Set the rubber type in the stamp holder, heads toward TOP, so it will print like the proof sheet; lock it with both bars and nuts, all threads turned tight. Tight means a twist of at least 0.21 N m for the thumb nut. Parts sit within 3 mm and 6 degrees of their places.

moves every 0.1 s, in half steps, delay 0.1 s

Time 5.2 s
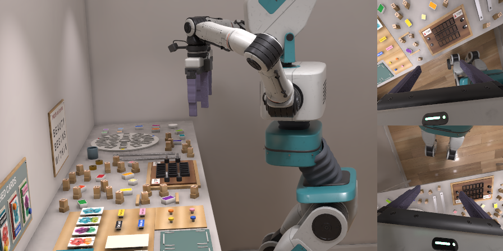C513 R509593772500600500472500404128e549538835 L505591697500600500528500596128e550540639

hold
B500500502
B500500506
B500500513
B500500519
B500500525
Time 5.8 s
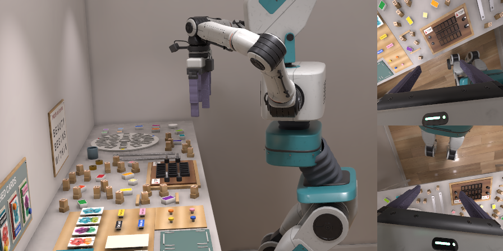C513 R509593770500600500475500403128e547538834 L506591695500600500525500597128e552540639

B500500531
R501500498 L501500498 B500500538
B500500543
B500500548
B500500553
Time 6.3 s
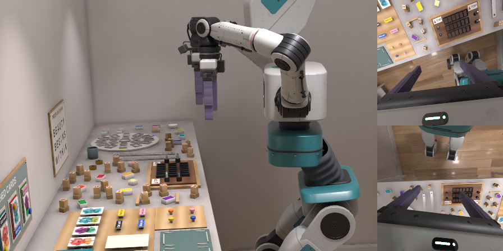C513 R507593756500600500489500401128e537538826 L515591682500600500511500599128e567540633

B500500558
B500500562
B500500566
L502500501 B500500570
B500500573
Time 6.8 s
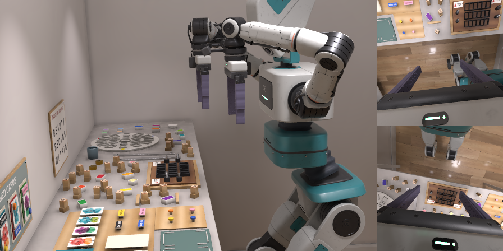C513 R509593734500600500513500401128e521538809 L535591664500600500487500599128e596540629

R501500498 B500500576
B500500578
L501500498 B500500580
B500500581
B500500582
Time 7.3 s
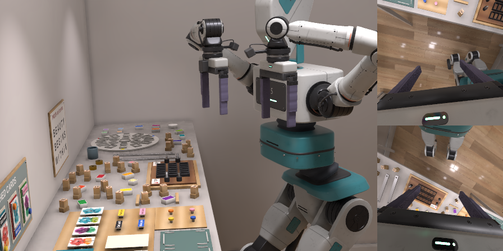C513 R519594707500600500542500409128e508538783 L564591648500600500458500591128e633540633

B500500582
B500500582
B500500582
B500500581
B500500579
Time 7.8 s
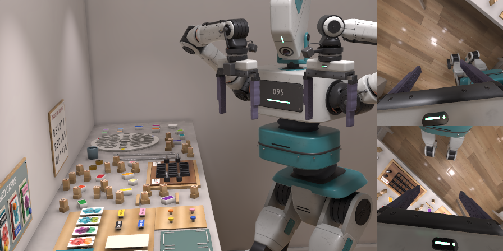C513 R539593682500600500571500429128e503538746 L603591642500600500429500571128e675540654

B500500577
B500500574
B500500571
B500500568
B500500564
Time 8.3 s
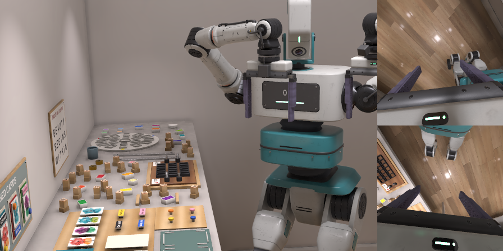C513 R562593667500600500588500452128e509538719 L634591647500600500412500548128e700540679

B500500560
B500500556
L498500499 B500500551
R498500499 B500500545
B500500540
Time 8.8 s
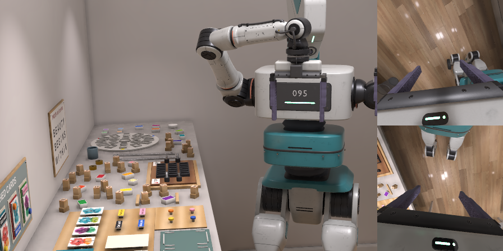C513 R579593661500600500595500470128e516538703 L654591655500600500404500530128e711540698

B500500535
B500500529
B500500522
L498500499 B500500516
R498500501 B500500510
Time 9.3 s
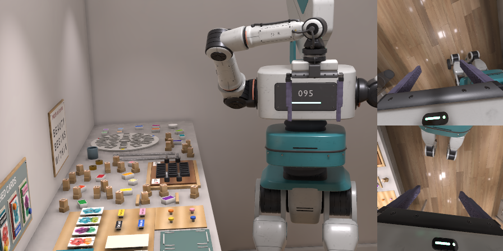C513 R589593659500600500598500481128e523538693 L664591662500600500402500518128e717540712

hold
B502500495
B507500486
B512500477
L497500497 B517500469
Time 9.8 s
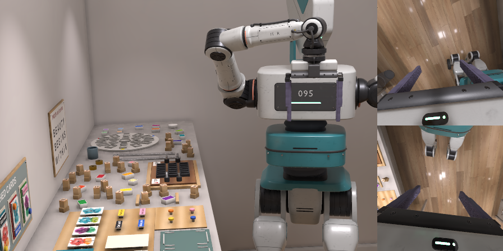C513 R586593657500600500598500479128e520538692 L661591658500600500402500521128e716540707

B521499460
R498500499 B525499452
B528498445
B531498439
L498500499 B534498433
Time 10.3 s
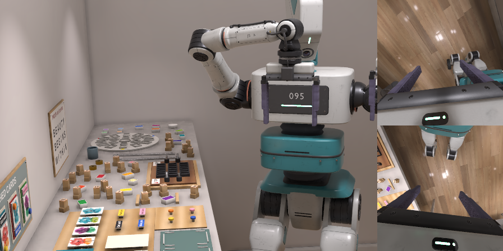C513 R564593648500600500592500460128e506538695 L637591634500600500408500540128e700540671

R498500499 B537498429
B539497426
B540497423
B540497421
B540497421
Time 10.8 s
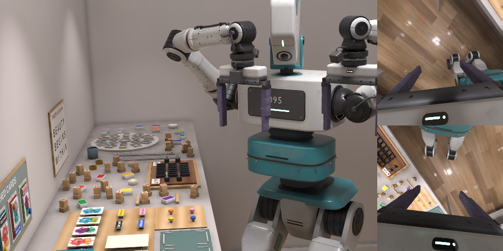C513 R528593642500600500576500435128e487538704 L594591607500600500424500565128e666539625

B540497423
B539497425
B537497427
B534498431
B532498437
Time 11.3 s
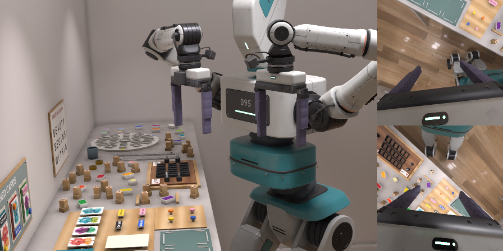C513 R496593646500600500557500418128e473538715 L551591595500600500443500582128e629539596

B529499444
B526499450
B522499457
B518499466
B513500475
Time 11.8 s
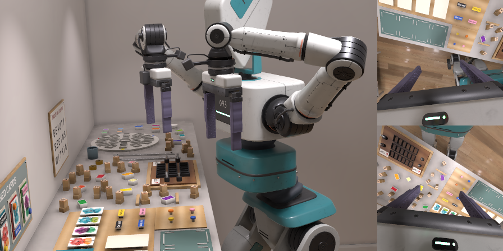C513 R473593655500600500539500408128e464538728 L517591594500600500461500592128e591539579

R502500499 L502500499 B508500484
L504500499 B503500492
B501500492
B500500482
L498500499 B500500467
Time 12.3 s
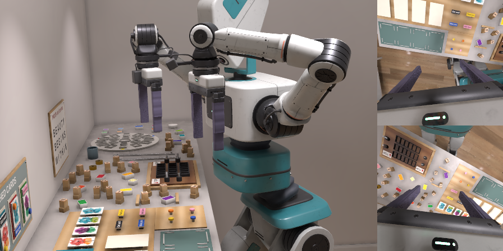C513 R468593659500600500533500406128e463538734 L508591596500600500467500594128e578540575

B500500452
L498500501 B500500442
R499500502 B500500435
B500500432
B500500432
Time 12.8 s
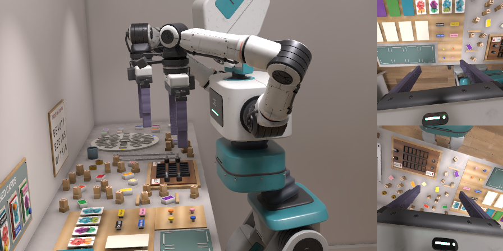C513 R462594680500600500511500401128e474538753 L486591609500600500489500599128e550539573

B500500436
B500500444
B500500455
B500500468
R501500498 B500500483
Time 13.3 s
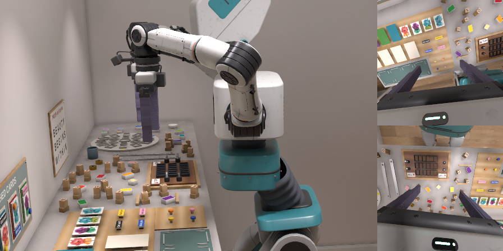C513 R461594698500600500492500400128e485538766 L471591623500600500508500600128e528539575

L503500497
hold
L500500500
hold
hold
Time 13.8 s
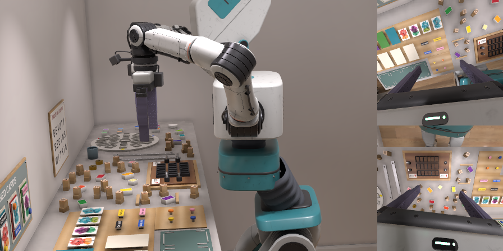C513 R461594699500600500490500400128e488538768 L470591624500600500510500600128e525540576

hold
hold
R500490500e500490500 L500490500e500490500
R500474500e500474500 L500474500e500474500
R500460500e500462500 L500460500e500462500
R500452500e501458498 L500452500e501456502
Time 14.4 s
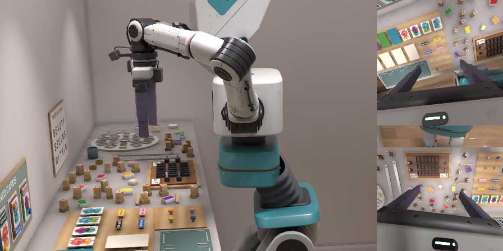C513 R461588699500600500490500400128e488533768 L470586625500600500510500600128e525535576

R500450500e502458499 L500450500e501456502
R500458500e500460500 L500458500e500460500
R500462500e500460500 L500462500e500460500
R500468500e499462502 L500468500e499464498
R500482500e497472503 L500482500e499474496
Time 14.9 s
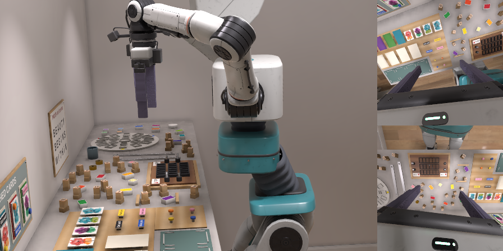C513 R461577699500600500490500400128e488524768 L470575625500600500510500600128e525525576

hold
hold
hold
hold
L500498500500500500460
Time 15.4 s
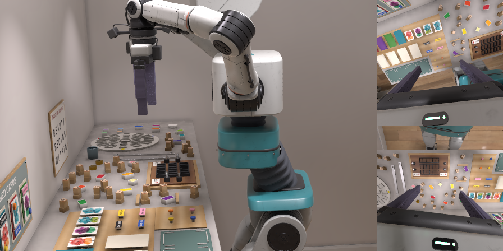C513 R461576699500600500490500400128e487520768 L470574625500600500510500600128e525522576

R500500506500496500500 L500498500500500500460
R501500517500488500500 L500500500500500500460
R506500543500472500500 L500500500500500500460
R510500570500454500500 L500500500500500500460
R511498595500438500500e513524588 L499500502500500500460
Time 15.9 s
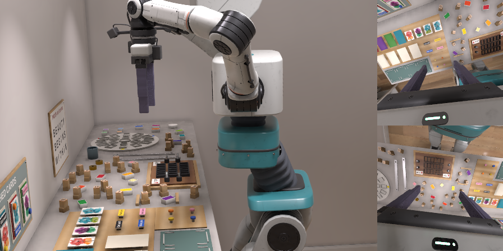C513 R462576708500600500512500401128e488523778 L470573624500600500510500600085e525522576

R514498613500428500500e522532599 L499500502500500500460
R515500617500424500500e529538599 L500500500500500500468
R515502617502422499500e543528592
R514510619502420499500e555524588
R516522620502420499500e562532586
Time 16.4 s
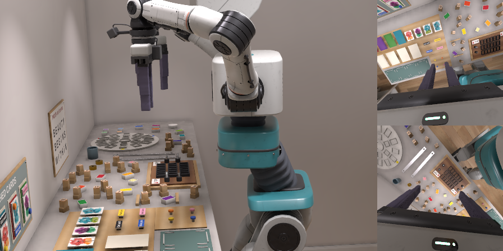C513 R466577741500600499576500434128e499531805 L470573624500600500510500600031e525522576

R516548620502422501500e560554585
R514576619502422501500e562576584
R514598619502422499500e571586578
R515608617502422499500e580586566
R515610617502422501500e592580555
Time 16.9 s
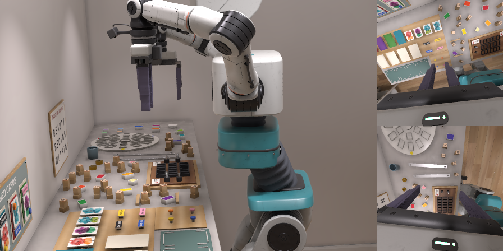C513 R470596771500600499600500497128e514547824 L470573625500600500510500600031e525522576

R514608613502422501500e592568540
R514596600502432501500e580548524
R511578581502446501500 L500500500
R505548552502464501500
R501522525502482501500
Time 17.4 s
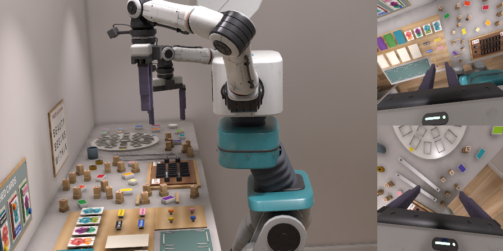C513 R474622797500600500583500555128e537564834 L470573625500600500510500600031e525522576

R500508508
hold
R500500500500500500500
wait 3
L501500498
L500502494502498501500
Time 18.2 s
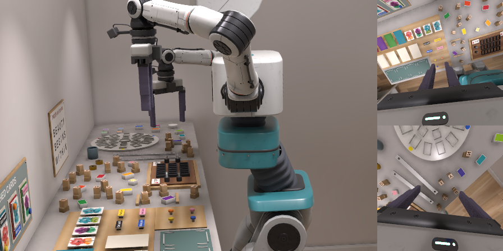C513 R473623799500600500580500559128e539565834 L470573625500600500510500600031e525522576

L501506490504496501500
L501510484504496501500e514512488
L500514479506494502500e517518484
L501516477510492501500e520530477
L501522475510492501500e518538474
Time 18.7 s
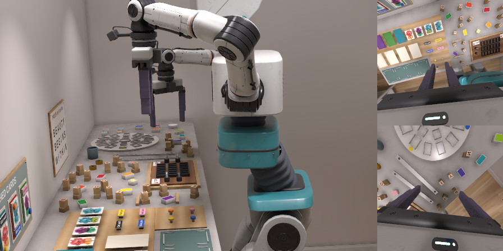C513 R473623799500600500580500560128e539565834 L470575621499600504506496600031e528526573

L501528475512494502500e518546474
L502534480515496500500e517554472
L502540486515496500500e513558472
L500546494515498500500e506564475
L496550505517502499500e496570478
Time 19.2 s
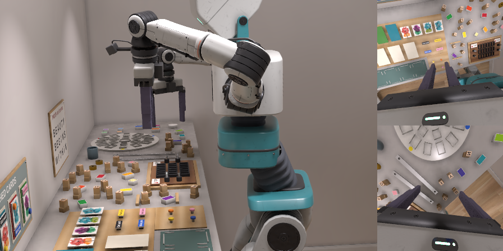C513 R473623799500600500580500559128e539565834 L470584615497598517500483599031e532540565

L495552517517506499500e489570482
L495552530517510499500e479570487
L495552544517516499500e467574490
L493550557515520500500e457574497
L492546567512524502500
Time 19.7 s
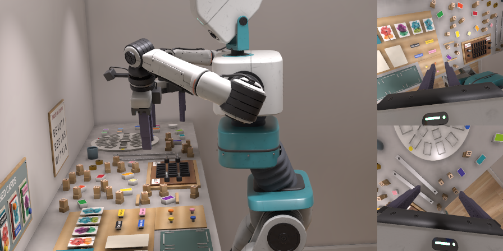C513 R473623799500600500580500559128e539565834 L469599622500594534508466594031e528561560

L495542574510526501500e431572513
L497536580508530502500e439528515
L502528584505534506500e430516525
L506526583500536508500e427518528
L510524578495536509500e423510535
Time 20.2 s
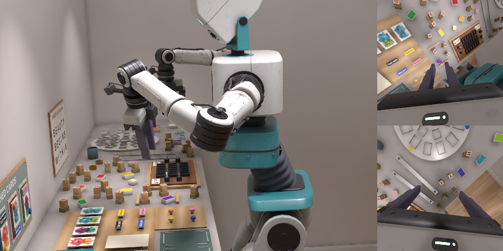C513 R474623799500600500580500559128e539565834 L468609643509591540534459585031e509576564

L513520573493536510500e423500540
L516520563491536510500e428486543
L517518553488536511500e435476543
L516518544486534512500e442468541
L513518533486530512500e449464545
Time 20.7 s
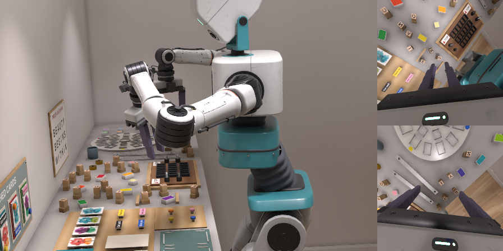C513 R473623799500600500580500559128e539565834 L472616663512596526568473568031e484572579

Re500502500 L511516524484528512500e456466541
L510516516484524512500e463466539
L505514510486522512500e473462536
L505512506486518511500e476468530
L504510501487514509500e481470528
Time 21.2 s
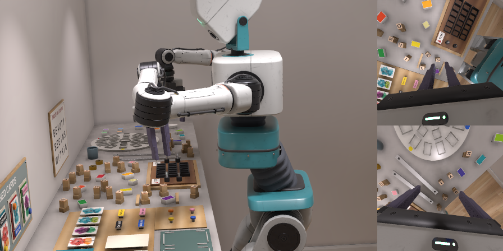C513 R474624799500600500580500559128e539566834 L475620669506599510584489553031e476564588

L501508498489512507500e487474521
L499506498492510506500e492484512
L498502499494506505500
hold
hold
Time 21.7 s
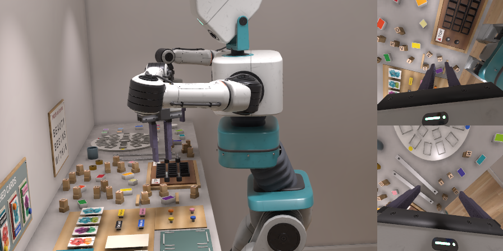C513 R473623799500600500580500559128e539565834 L475622669500600500590500544031e472558594

L501506498
L501514498
L500530500
L500546500e498518499
L502554501e498518501
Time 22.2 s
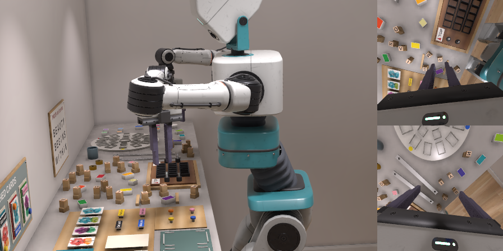C513 R473623799500600500580500559128e539565834 L475626668500600500589500545031e472560593

L502550501e498522501
L500534500
L498518499
L500506500
L500502500
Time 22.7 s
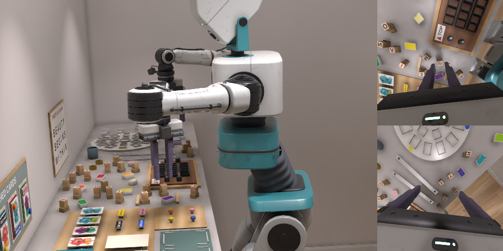C513 R473623799500600500580500559128e539566834 L475637668500600500590500545031e471565593

hold
hold
L500514500
L500528500
L501534498
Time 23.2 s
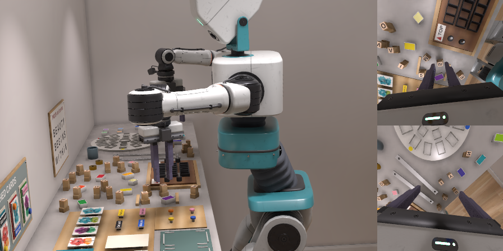C513 R473623799500600500580500559128e539566834 L475639668500600500590500545031e471566593

L500534500
L500526500
L500514500500500500481
L500506500
hold
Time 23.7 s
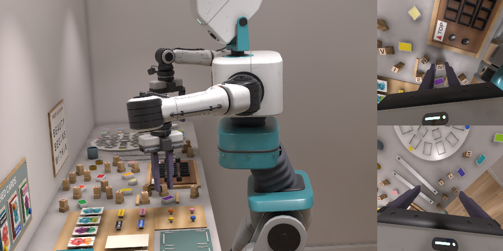C513 R473623799500600500580500559128e539566834 L475646668500600500589500545031e471570594

hold
hold
hold
L500498500
L500490500500500500494
L500478500
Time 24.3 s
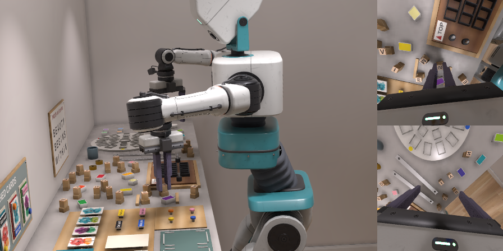C513 R473623799500600500580500559128e539566834 L475646668500600500589500545017e471570594

L502452501500498500500
L501428502500494500500
L502424509500482500500
L502436515501466498500
L503460526501444498500e487468529
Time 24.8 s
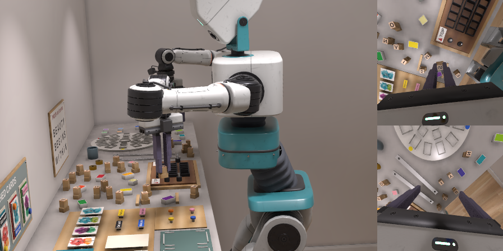C513 R473623799500600500580500559128e539566834 L475628670500600501582500557017e471561595

L504484535498426499500e479474535
L507496540498420499500e477484543
L507500540500416500500e480488538
L505500539502416501500e484488539
L505500539502416501500e486488540
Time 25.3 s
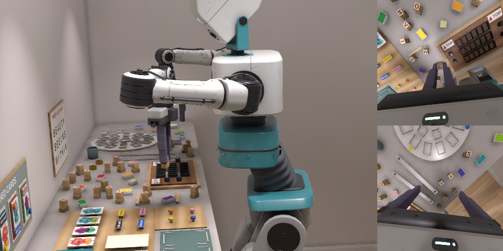C513 R473623799500600500580500559128e539565834 L477626681500600500520500598017e465556606

L507500540500414500500e485488542
L507500540500414500500e487486542
L507500540500416500500e489486543
L505500539502416501500e492486539
L505500539502414501500e494484540
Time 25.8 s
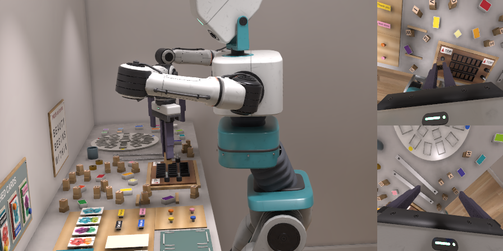C513 R473623799500600500580500559128e539565834 L478626691500600500449500586017e462553617

L507500538500414500500
L507504540500416500500
L505510539502418501500
L505516533502426501500
L505522526500438500500
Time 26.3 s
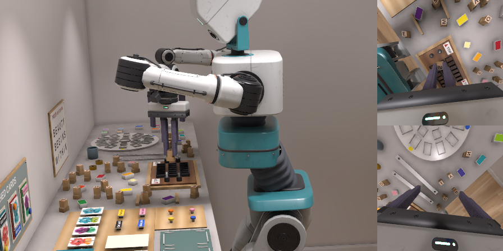C513 R473623799500600500580500559128e539565834 L480628701500600500403500522017e461550629

L505518518501458498500
L501510511502478501500
L499504504
L500502500500498500500
hold
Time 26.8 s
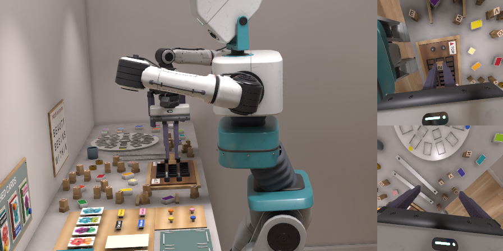C513 R473623799500600500580500559128e539565834 L481631705500600500400500495017e460550633

hold
hold
L500508500
L499518502
L499528502502500501500
L500532500
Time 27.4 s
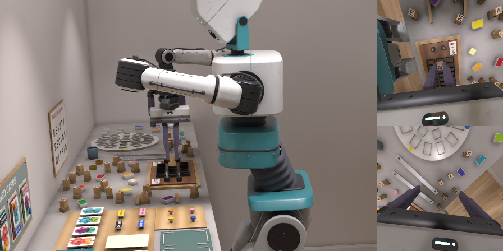C513 R473623799500600500580500559128e539565834 L480633705500600500400500495017e460552634

L500532500e498510506
L500528500
L500522500
L502516501
L500510500
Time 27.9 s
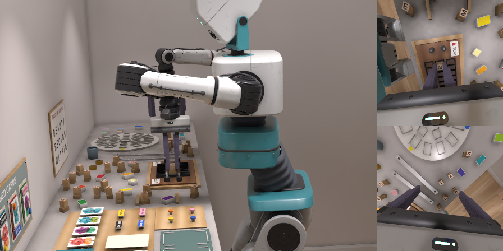C513 R473623799500600500580500559128e539565834 L480641705500600501400500495017e459555635

L500506500
hold
hold
L500500500
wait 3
L500500500500500500514
hold
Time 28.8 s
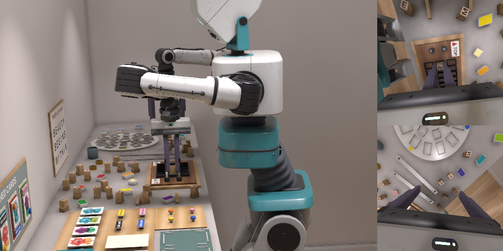C513 R473623799500600500580500559128e539565834 L481642705500600501400500495017e459556635

hold
hold
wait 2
L500498500
L500494500
L499482498
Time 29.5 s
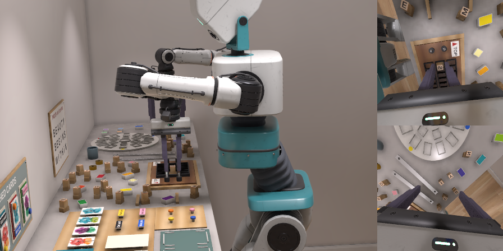C513 R473623799500600500580500559128e539565834 L481642705500600501400500495031e459555635

L499464496
L495454488
L487458467500496500500
L480472442500492500500
L469486417498488499500
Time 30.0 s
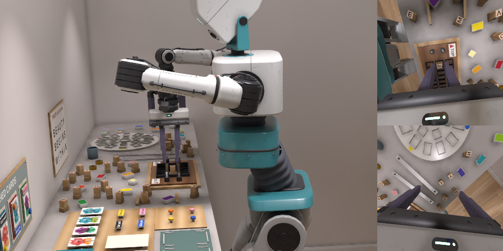C513 R473623799500600500580500559128e539565834 L479633701500600501400500494031e460551629

L464496399498486499500
L461500392498486499500
L460504390498484499500e549506392
L460512392498484499500
L462518399498486499500
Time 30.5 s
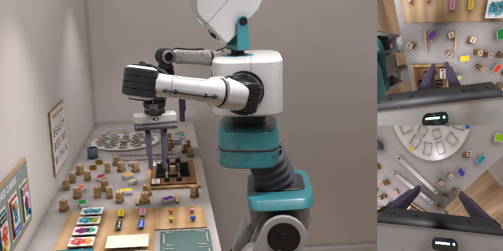C513 R473623799500600500580500559128e539565834 L469631674500600501402500480031e470552599

L468524411498488499500
L477524432498492501500
L486516462498494501500
L493508483
hold
